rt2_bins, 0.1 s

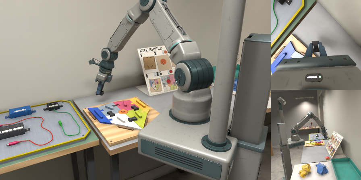R 626 -131 77, 31 9 -95, 31 -95 1, 21. Base. Camera -199 815 569, 49 -79 -37, -85 -52 -1

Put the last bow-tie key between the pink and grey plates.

0 112 130 128 127 128 151 255 128 128 128
